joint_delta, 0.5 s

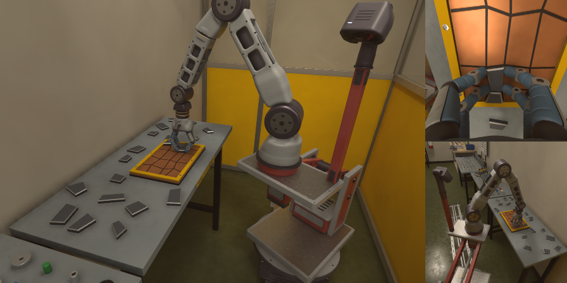R joints 63 26 128 2 25 -11, 491 -377 30, 1 0 -100, 59 -81 1, 28, tips 18 -23 146, 18 21 146, -18 18 145, -18 -19 145. Torso joints 361. Base. Camera 1051 476 546, -59 -68 -43, -76 65 2

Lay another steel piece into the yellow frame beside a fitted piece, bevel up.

R503484491499526500511t500493500i500507500m500509500r500491500 B500500500
